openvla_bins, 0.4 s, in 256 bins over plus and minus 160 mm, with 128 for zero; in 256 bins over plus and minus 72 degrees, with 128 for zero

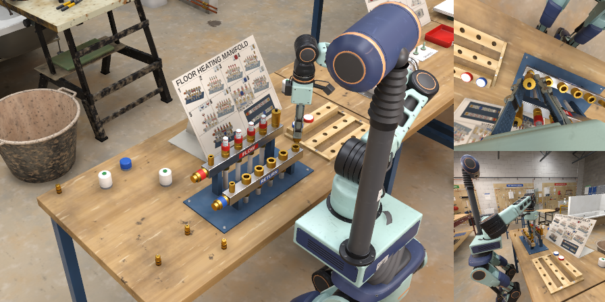R 223 -70 1836, -1 78 62, -14 61 -78, 28. Base. Camera 1253, 0 -78 -62

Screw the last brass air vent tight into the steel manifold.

127 132 128 128 128 127 0 128 128 128
